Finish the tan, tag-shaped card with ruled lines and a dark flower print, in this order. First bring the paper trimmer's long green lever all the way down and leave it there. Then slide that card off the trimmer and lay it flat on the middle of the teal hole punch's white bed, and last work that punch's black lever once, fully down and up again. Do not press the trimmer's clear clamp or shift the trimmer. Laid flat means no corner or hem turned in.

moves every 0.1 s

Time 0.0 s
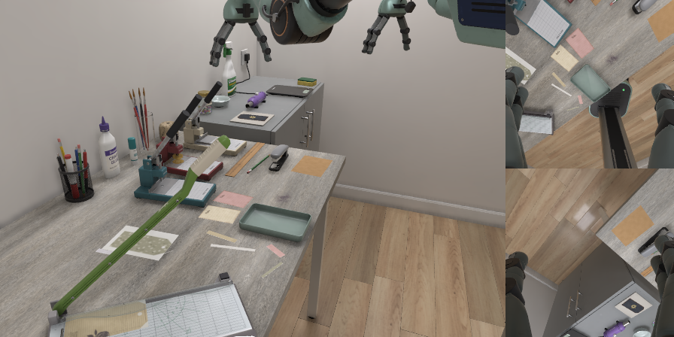C525 R601547561500600500408500461126t500425646i512574647m488574647e631516492 L492547514500600500592500540126t500575645i512426647m488426647e521516445

R501499498 L501499498t500499500i500501500m500501500
L498503495500501499500t500491500i500509500m500509500
L493509490500504497500t500488500i500512500m500512500
L486518482501507495500t500489500i500511500m500511500
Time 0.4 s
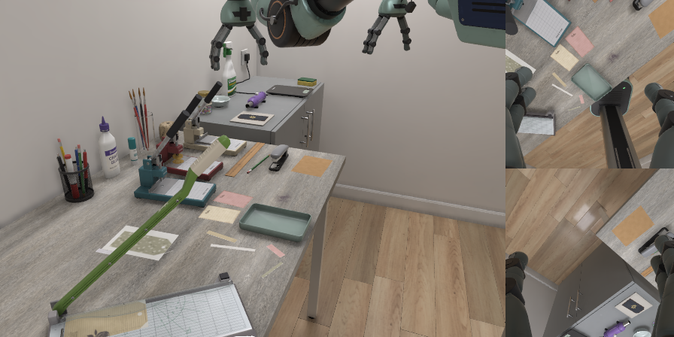C525 R601547561500600500408500461126t500425646i512574647m488574647e631516492 L490550512503600500593497536113t500565646i512436647m488436647e520517444

L478527472501511493500t500492500i500511500m500511500
L473532462502514491500t500493500i500511500m500511500
L471532457503516490500t500494500i500511500m500511500
L472530453504517491500t500494500i500511500m500511500
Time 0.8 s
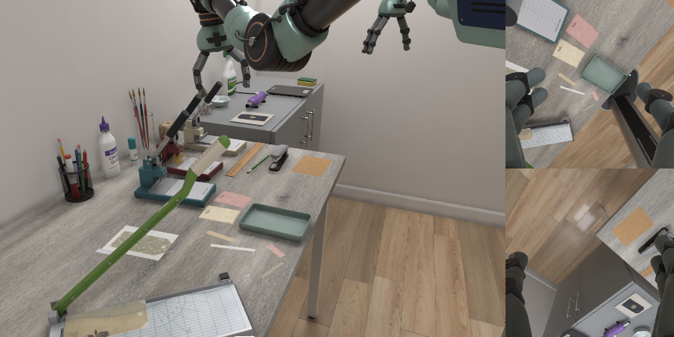C525 R601547561500600500408500461126t500425646i512574647m488574647e631516492 L479563497515599501598485516092t500557646i512448647m488448647e510526431

L473528450504518491500t500493500i500511500m500511500
R501499499 L475523448505519492500t500493500i500511500m500511500
L476519445506520492500t500492500i500511500m500511500
L479514443507521493500t500492500i500512500m500512500
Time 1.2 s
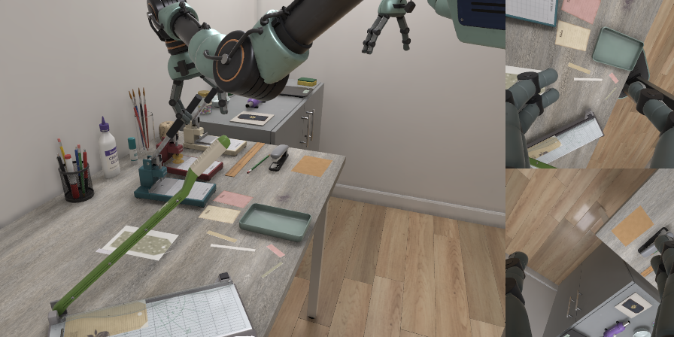C525 R601547561500600500408500461126t500425646i512574647m488574647e631516492 L468573474527596503595473486071t500549646i512461647m488461647e499532411

L481509442507523493500t500491500i500510500m500510500
L485503441508524494500t500491500i500505500m500505500
L488498440508525493500t500491500i500504500m500504500
R502499499 L492492438509528493500t500489500
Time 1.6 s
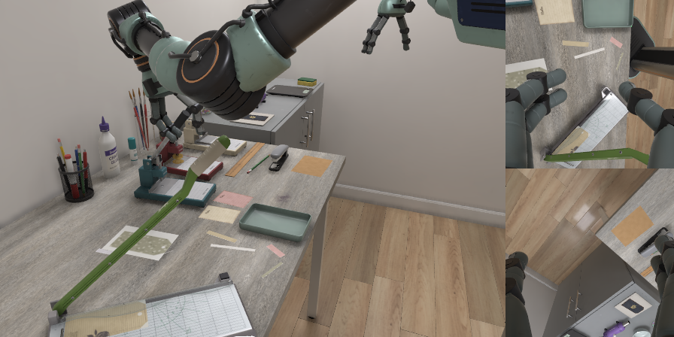C525 R601547561500600500408500461126t500425646i512574647m488574647e631515492 L462574450537593502581469451053t500538646i512469647m488469647e489531387

L497485440509530492500t500494499i500507499m500507499
L503479443510531491500i500501500m500501500
L507475448509531490500t500494499i500504499m500504499
L512470453509531489500t500498500i500498500m500498500
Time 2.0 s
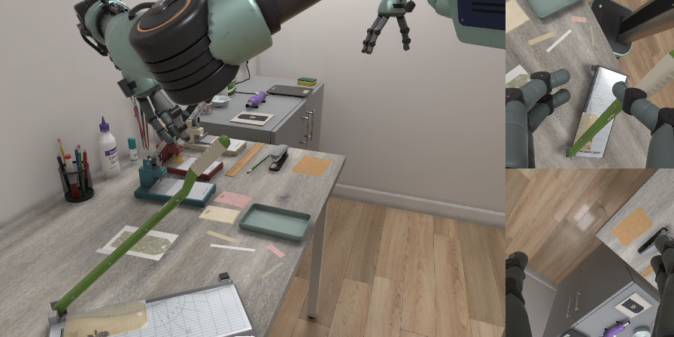C525 R601547561500600500408500461126t500425646i512574647m488574647e631515492 L463566427548588496547470417042t500531645i512472646m488472646e481518365

L516468459509530487500
L517472468507525488500
L515478478505519491500
L511486488503511494500
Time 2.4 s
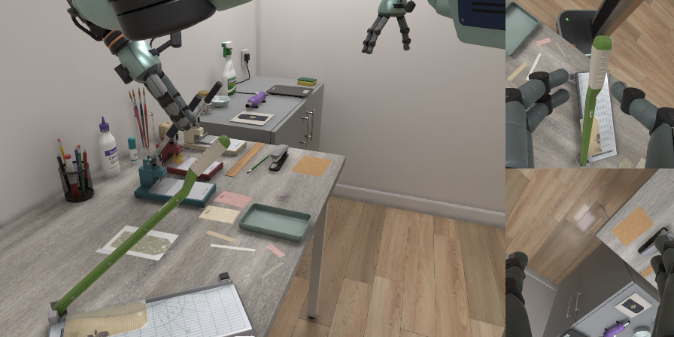C525 R601547561500600500408500461126t500425646i512574647m488574647e631515492 L469555415557581486513475404043t500531645i512471646m488471646e476500355

L506493494501504497500
hold
hold
hold
L502499498
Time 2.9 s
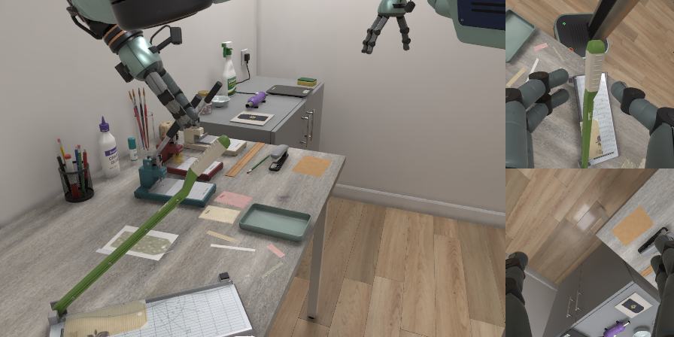C525 R601547561500600500408500461126t500425646i512574647m488574647e631515492 L470555414558580486511475404043t500531645i512471646m488471646e476498354

hold
L503498497
L504498497
L503498497
